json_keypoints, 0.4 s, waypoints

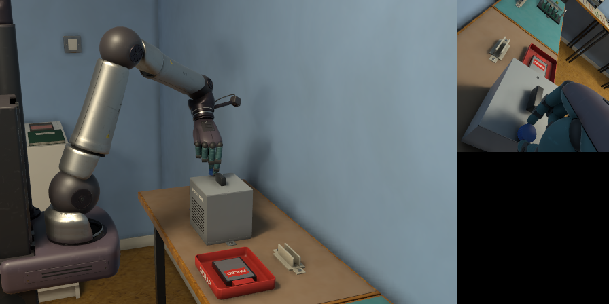R 447 115 1004, 1 1 -100, -11 -99 -1, 13, tips 15 27 125, 16 65 125, 7 45 63, -10 43 56, -22 42 51. Camera -39 -1246 1493, 35 89 -29, 93 -36 1
{"arm": {"points": [446.1, 114.0, 1124.4, 448.7, 131.3, 1004.5, 445.0, 98.4, 1004.3], "thumb": [15.0, 26.7, 124.6], "index": [15.7, 65.1, 125.3], "middle": [6.8, 44.7, 62.8], "ring": [-9.9, 43.0, 55.8], "little": [-21.7, 41.6, 50.9]}}

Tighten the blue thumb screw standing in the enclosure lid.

{"arm": {"points": [446.5, 115.6, 1127.8, 430.3, 126.7, 1007.8, 461.7, 104.9, 1007.7], "thumb": [15.2, 23.7, 124.4], "index": [15.6, 69.2, 125.3], "middle": [6.8, 43.7, 68.8], "ring": [-9.9, 41.0, 59.8], "little": [-21.7, 40.6, 54.9]}}
